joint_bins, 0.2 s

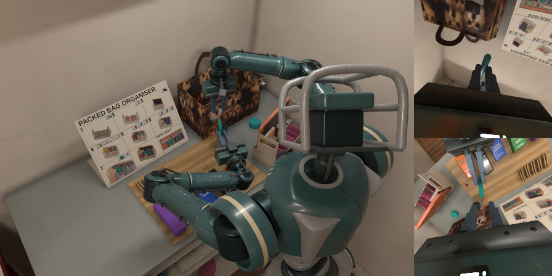R joints 103 17 -87 74 100 -100 73, 518 -62 321, -1 0 -100, 27 96 0, 27. L joints 72 14 -113 113 -32 -92 106, 472 -49 230, 96 -27 8, 27 96 -1, 12. Torso joints 433. Base. Camera -213 490 1102, 58 -40 -72, -56 -83 1

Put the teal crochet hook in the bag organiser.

122 130 125 133 124 134 130 62 128 128 128 128 128 128 128 0 128 128 128 128
